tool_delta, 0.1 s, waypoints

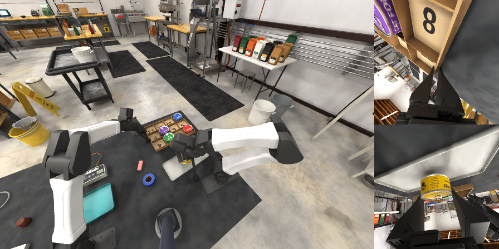R -4 585 342, -27 77 57, -91 -1 -42, 65. L -280 629 548, 9 75 66, -73 50 -46, 12. Camera 647, 0 72 70, 100 0 0

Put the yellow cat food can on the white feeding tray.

R513498514500501500490 L500500500499501500499
